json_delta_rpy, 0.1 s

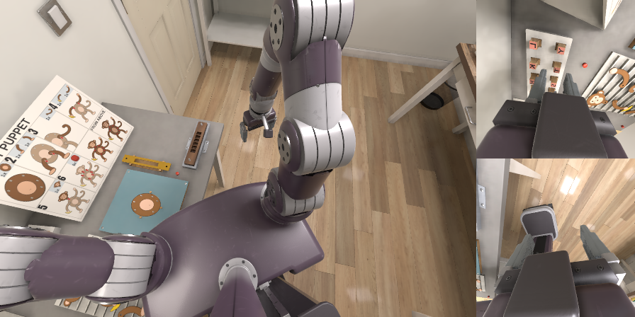R 332 -246 125, 0 0 -100, 0 -100 0, 94. L 272 583 89, 0 0 -100, -48 -88 0, 36. Base. Camera -3 -23 760, 38 -17 -91, -40 -92 0

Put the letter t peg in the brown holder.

{"left": {"position": {"x": -0.4, "y": -0.2, "z": -5.0}}}
